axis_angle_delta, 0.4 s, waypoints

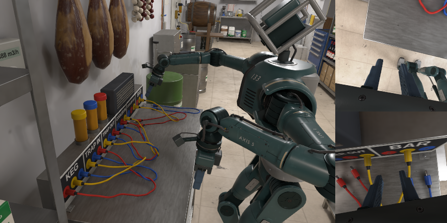R 630 -344 124, 40 5 -91, 11 -99 -1, 32. L 286 378 142, 14 0 -99, 1 -100 0, 32. Base. Camera 273 1003 647, 16 -90 -42, -98 -19 3

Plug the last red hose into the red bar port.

right position: 0.9 11.2 -2.9; rotation: -0.02 0.08 1.00 15.2
left position: 0.0 0.0 0.0
base: 0.0 0.0 0.0
